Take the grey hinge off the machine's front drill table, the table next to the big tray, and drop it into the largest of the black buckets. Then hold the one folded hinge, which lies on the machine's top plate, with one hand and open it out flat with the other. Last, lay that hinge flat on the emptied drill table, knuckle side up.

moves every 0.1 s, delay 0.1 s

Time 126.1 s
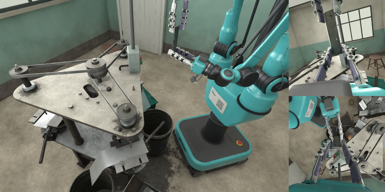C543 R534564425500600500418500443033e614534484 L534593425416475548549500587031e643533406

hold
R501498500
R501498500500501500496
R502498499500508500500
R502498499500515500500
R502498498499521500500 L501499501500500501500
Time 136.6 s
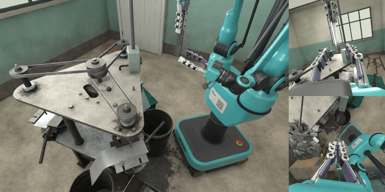C543 R536564420500600500576500565001e613535482 L545593413416474548549500587078e647533406

hold
R501498501500490500500 L501498503
R501498501500471500500 L500498507
R501498501500455500500 L499498511
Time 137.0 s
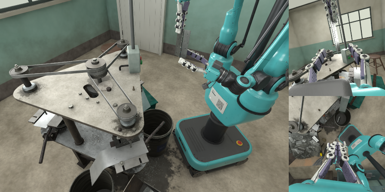C543 R536564420500600500571500570001e613535482 L545593413416474548549500587078e648533407

R501498501500447500500 L498498514
R501498501500446500500 L497497515
R501498501500445500500 L496497515
R501498501500445500500 L494498515
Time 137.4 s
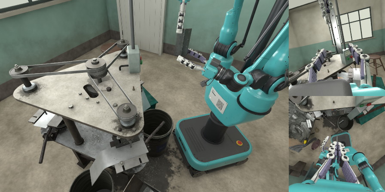C543 R536564420500600500514500599001e613535482 L544593418416474548549500587077e649533407

R501498501500445500500 L491498515
R501498501500445500500 L489498515
R501498501500444500500 L488497515
R501498501500455500500 L490498512
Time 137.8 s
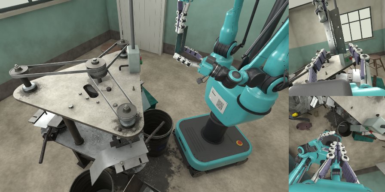C543 R536564420499600500440500580001e614535482 L540592424416474548549500587078e648533407

R502498501500473500500
hold
hold
L501498500500500500464
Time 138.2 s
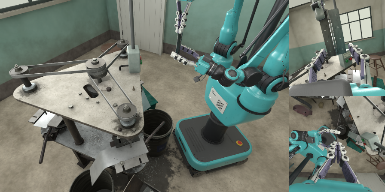C543 R536564421499600500423500563001e614535483 L538592425416474548549500587078e647533407

hold
hold
hold
hold
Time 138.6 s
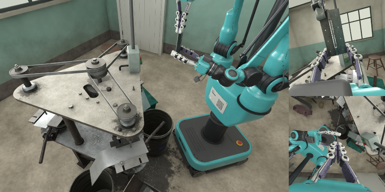C543 R536564421499600500423500564001e614535483 L538592425416474547549500587056e647533407

hold
hold
hold
hold
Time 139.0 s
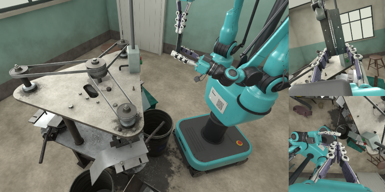C543 R536564421500600500424500565001e614535483 L538592425415474546548500588056e647533407

hold
R501498501500498500540
R501498501500498500540
R500499500500499500540
R500499500500499500526
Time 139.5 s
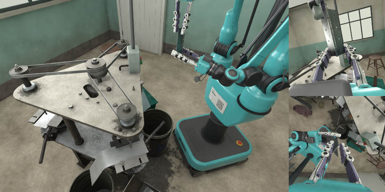C543 R536564421500600500423500564046e614535482 L538592425416474547549500587046e647533407

hold
L501498501500500500493
R502489501 L501498501500500500504
R502473501
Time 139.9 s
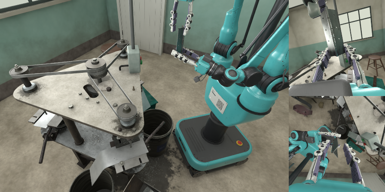C543 R536563420500600500423500564048e613535482 L538592425416474548549500587046e647533407

R502468508 L501503497500498497500
R503478520 L502512489499495490500
R505491531 L503519483499493483500
R507497537 L505522481498491480500
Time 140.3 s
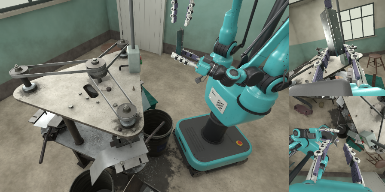C543 R536555426500600500423500564048e612535482 L538596422412483544545495589046e654533409

R506498531 L505523480498490479500
R503499518 L504524479498490479500
L504524478498490479500
L504524478498490479500
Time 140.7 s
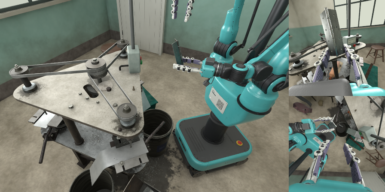C543 R537555434500600500423500563048e617534486 L539606414406509534532487594046e672536414

L505523479498491479500
L505523480499491479500
L504523480499490479500
L504524480498490480500
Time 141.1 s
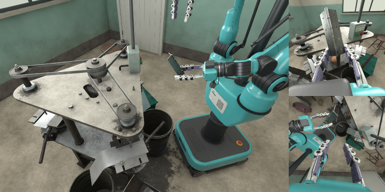C543 R537555434500600500423500564048e617534486 L541614408408531524519482596046e681538417

L504524480498490480500
L503524481498491479500
L501527480498491479500
L500532478498490479500
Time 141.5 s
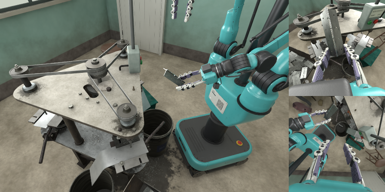C543 R537555434500600500423500563048e617534486 L541625400419557512501482598046e680538416

L497539475498490479500
L493546474498490479500
L490551474498491479500
L488554475498491479500
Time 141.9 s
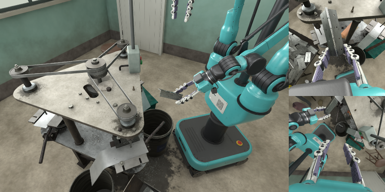C543 R537555434500600500423499563048e617534486 L539641390435576502485485598046e659533410

L487555475498491479500
L487555476498491479500
L485554477498491479500
L483552478498492480500
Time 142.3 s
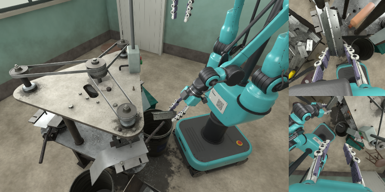C543 R537555434500600500423499564048e617534486 L534660382454589495473492596046e636534404

L479550480499493484500
L476548482499496490500
L472546484
L469545486500499498500
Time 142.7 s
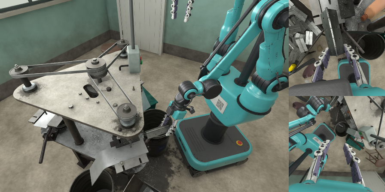C543 R537555434500600500423500564048e617534487 L525681374472596490465499594046e604547396

L468543487500499499500
L468542488500499499500
L472536490
L477528492
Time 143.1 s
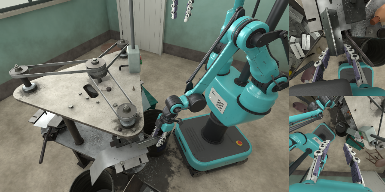C543 R537555434500600500423500564048e617534487 L513698369474596490463500593046e587562391

L481518493
L483509493
L486503495499500500534
hold
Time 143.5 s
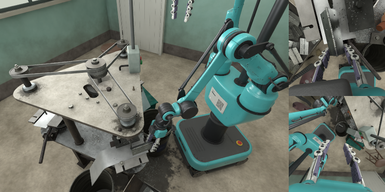C543 R537555434500600500423500563048e617534487 L506703367474596490463500593048e582568389

L497499500500500500500
L500499500
hold
hold
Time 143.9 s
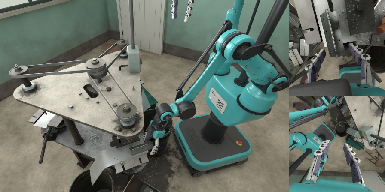C543 R537555434500600500423500563048e617534487 L505703367474596490463500593080e582568389

hold
hold
hold
hold
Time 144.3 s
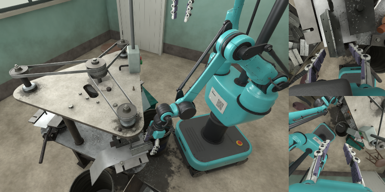C543 R537555434500600500423500564048e617534487 L505703367474596490463500593080e582568389

hold
hold
hold
hold
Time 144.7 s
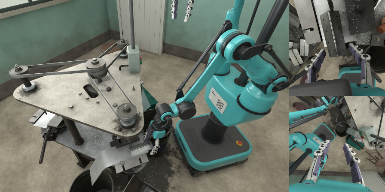C543 R537555434500600500423500564048e617534487 L505703367474596490463500593080e582568389

hold
hold
hold
hold
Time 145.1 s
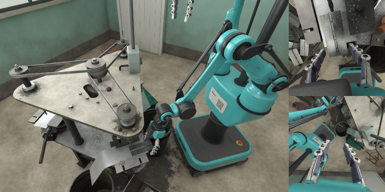C543 R537555434500600500423500564048e617534487 L505703367474596490463500593080e582568389

L506488502
L511477505500500500510
L519466508
L525462510
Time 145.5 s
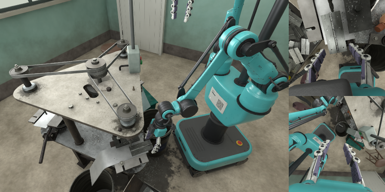C543 R537555434500600500423500564048e617534487 L508699367474596490463500593087e584565390

L529460512
L531460513
L532460513
L530462512
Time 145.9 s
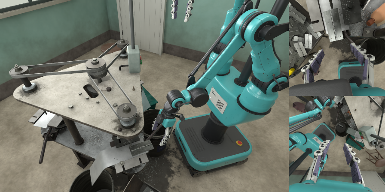C543 R537555434500600500423500563048e617534487 L519683372474596490463500593090e600550395

L521473508
hold
L502496501
hold
